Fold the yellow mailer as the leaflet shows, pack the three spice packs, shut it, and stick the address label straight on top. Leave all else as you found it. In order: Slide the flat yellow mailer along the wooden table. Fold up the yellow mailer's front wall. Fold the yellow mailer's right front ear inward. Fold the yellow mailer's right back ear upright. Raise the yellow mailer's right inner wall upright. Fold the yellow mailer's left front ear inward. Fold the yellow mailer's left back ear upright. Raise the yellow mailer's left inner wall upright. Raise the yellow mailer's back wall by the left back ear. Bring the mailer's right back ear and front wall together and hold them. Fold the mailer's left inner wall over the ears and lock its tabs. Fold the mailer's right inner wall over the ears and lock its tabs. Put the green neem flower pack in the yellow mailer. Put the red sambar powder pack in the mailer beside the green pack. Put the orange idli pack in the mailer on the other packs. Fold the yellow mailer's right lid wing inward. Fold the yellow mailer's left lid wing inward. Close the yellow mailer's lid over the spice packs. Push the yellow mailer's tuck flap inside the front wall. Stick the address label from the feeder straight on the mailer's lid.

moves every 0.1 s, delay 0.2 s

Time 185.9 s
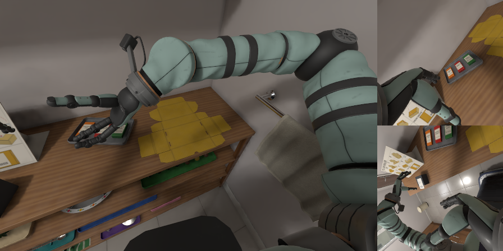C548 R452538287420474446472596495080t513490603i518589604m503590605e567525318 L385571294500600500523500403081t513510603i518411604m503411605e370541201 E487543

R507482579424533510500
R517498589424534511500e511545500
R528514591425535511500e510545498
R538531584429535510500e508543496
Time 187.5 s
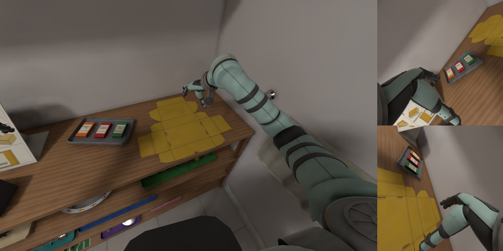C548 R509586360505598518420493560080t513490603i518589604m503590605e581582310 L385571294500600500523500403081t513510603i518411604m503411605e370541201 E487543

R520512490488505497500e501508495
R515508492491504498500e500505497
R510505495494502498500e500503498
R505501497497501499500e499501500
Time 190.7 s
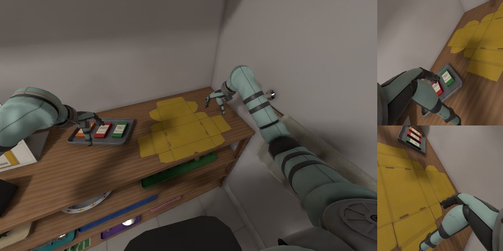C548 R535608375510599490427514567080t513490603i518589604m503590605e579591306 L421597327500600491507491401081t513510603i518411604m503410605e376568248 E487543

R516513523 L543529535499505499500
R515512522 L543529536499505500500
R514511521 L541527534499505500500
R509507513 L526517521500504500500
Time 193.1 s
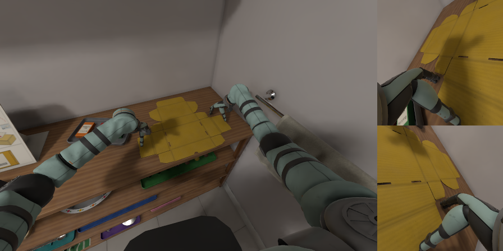C548 R544635389510599490427514567080t513490603i518589604m503590605e572590308 L449635350499599486496486401081t513510603i518411604m503410605e406589271 E487543

R490500478 L494500480
R487500476 L488500477m500504501
R484500476 L484500477
R481500478m501499501 L481500478
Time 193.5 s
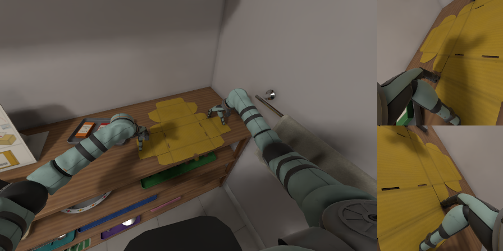C548 R540636382510599492427513567080t513490603i517590604m503591605e575596303 L447636343499599487496487401081t513510603i518411604m504408605e403591267 E487543

R479500481m501499501 L479500481m500503501
R478500483 L478500483m500503501
R477500484m502499500 L477500484
R481500487 L481500487
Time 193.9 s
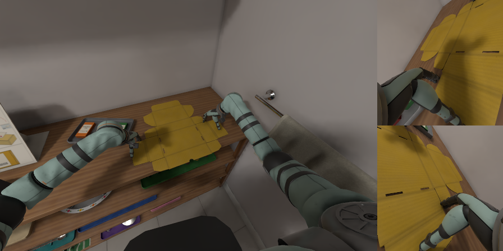C548 R533636374510599492427513568080t513490603i517589604m503590605e576602299 L440636335499599487496487401081t513510603i518410604m504410605e395592259 E487543

R490500492 L490500493
R498492496 L498491499499501500500
R502474496500501501500e502497504 L504474504499504500500m499502501
R500465488502503502500e506500498 L513466508501509501500m499499500
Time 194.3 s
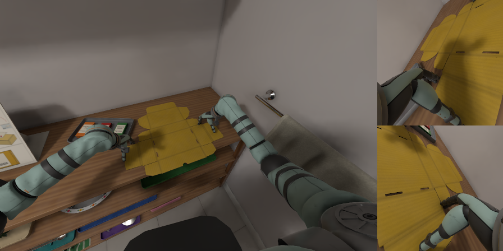C548 R527635370510599491427513567080t513490603i518589604m504589605e575604297 L434635331499599487496487401081t513510603i518411604m504411605e389591254 E487543

R493473470505506503500m499501500e509511485 L525473511504517502500
R486483457506508505500e508520474 L533482512505522501500m500498499
R483489453506508506500 L535488512505523501500
R482491453506508505500 L535490513506523501500
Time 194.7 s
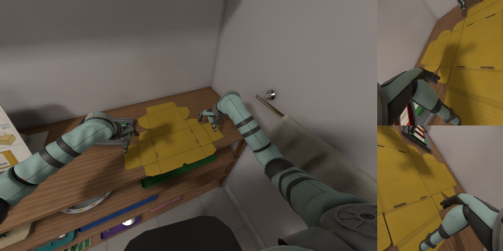C548 R525624361506600496432507573080t513490603i518589604m504589605e578606293 L441624335495599491477490403081t513510603i518411604m503411606e390586259 E487543

R481492453506508505500 L534491514506524501500
R480492453506508505500 L534492514505524501500
R481492452506508505500e488520467 L534492513505523501500
R481493452506508505500 L534491513506523501500
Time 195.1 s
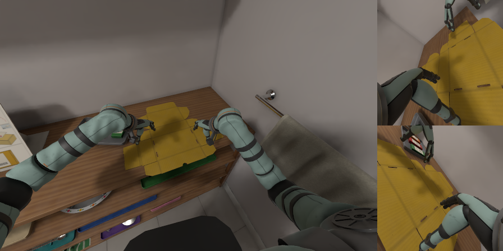C548 R516620341498600507441493581080t513490603i518589604m503590605e579615280 L457620343491600501444496418081t513511603i518411604m503410605e398585267 E487543

R481492452507509505500 L534491513506524501500
R486493462505507505500 L528493510505519501500
R493496481502503503500 L514495504503509500500
hold
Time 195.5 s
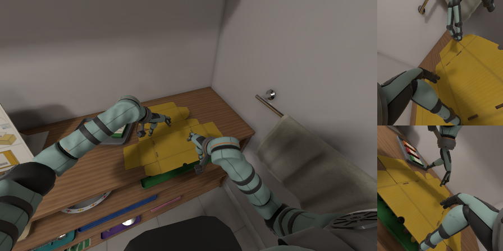C548 R508617321491598518453480586080t513490603i518589604m503590605e574623265 L471617349492599512418500442081t513511603i518411604m503410605e408583276 E487543

hold
hold
hold
hold
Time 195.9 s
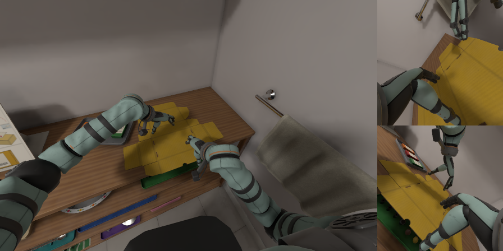C548 R507617319490598518455479587080t513490603i518589604m503590605e572625261 L473617350492599514416501446081t513511603i518411604m503410605e410583278 E487543

R501498498 L500499498
L500499498
hold
R500499499
hold
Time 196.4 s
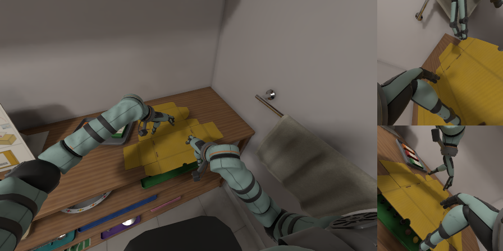C548 R508617318490598518455479587080t513490603i518589604m503590605e572625261 L473617350493599514416501446081t513511603i518411604m503410605e410583278 E487543

B500501500
B501509497
B501523492
B502536487
B503542485
B502539487
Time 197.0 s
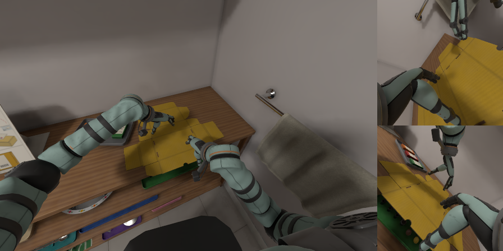C548 R506617318490598518455479587080t513490603i518589604m503590605e569625260 L472617350492599514416500446081t513511603i518411604m503410605e407583277 E487543

B501528491
hold
hold
hold
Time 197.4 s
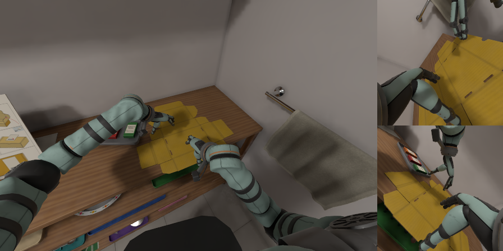C548 R509617319491598519455480587080t513490603i518589604m503590605e576625262 L475617350494599514416502446081t513511603i518411604m503410605e414583278 E487543

hold
hold
hold
hold
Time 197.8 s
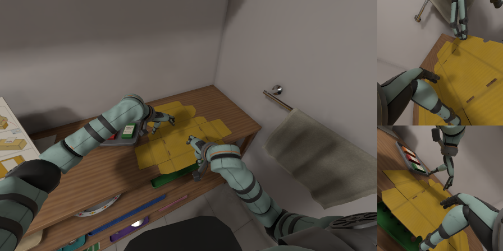C548 R507617318490598518455479587080t513490603i518589604m503590605e570625260 L473617350492599514416501446081t513511603i518411604m503410605e408583277 E487543

hold
L503498499
hold
hold
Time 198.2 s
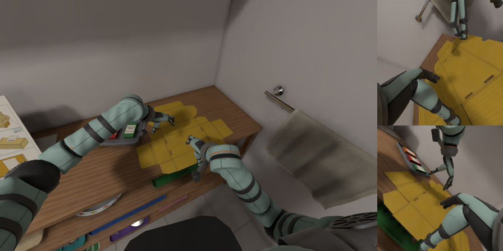C548 R508617318491598518455479587080t513490603i518589604m503590605e573625261 L474617350493599514416501446081t513511603i518411604m503410605e411583278 E487543

Ri499500500m500493500
Ri497500500m500470494
Ri496500500m501453476
Ri496500500m502458463
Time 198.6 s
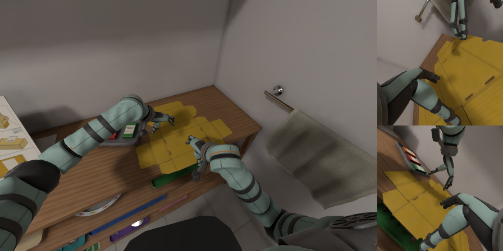C548 R508617318490598518455479587080t513490603i518589604m503588605e572625261 L473617350492599514416501446081t513511603i518411604m503410605e410583278 E487543

Rm503477468
hold
Rm500498494
Rm500500495
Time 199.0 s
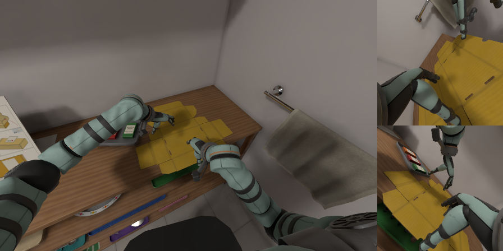C548 R508617318490598518455479587061t513490603i513588604m505538572e572625261 L473617350492599514416501446081t513511603i518411604m503410605e410583278 E487543

R501500499t500503501i500496501 L501500499
R507505501t500508501i500491499 L506505501
R512510504500499500500t500511497i500488492 L512510502500499500500
R515512505t500512492i500490489 L514512502
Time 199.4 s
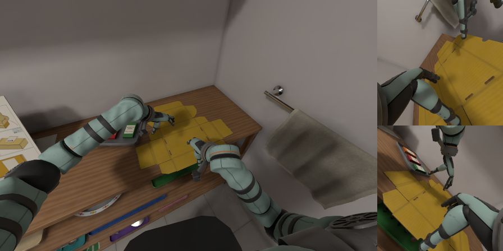C548 R508617318490598518455479587059t513490603i513586605m505537564e573625261 L474617350493599514416501446081t513511603i518411604m503410605e410583278 E487543

R515512504500499500500t500511487i500491487 L514512502500499500500
R514512504t500510489i500492493 L513512502
R514512504500499500500t499504494i500497497 L512512503501499500500
R514512504501498500500t500503497i501498499 L512512503
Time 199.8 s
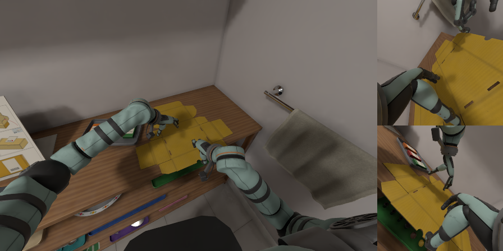C548 R513623321490598518454480586036t513505597i513571595m505537563e582623258 L479623351492599513417501445081t513511603i518411604m503410605e415586279 E487543

R514512504t500499500i500499499 L513512502501499500500
R514512504500499500500t500506500i501493498m500500498 L513512502500498500500
R513512504t500503499i500499500m500500499 L513512502
R513512504500499500500t501508498i501495499m500500499 L513512502
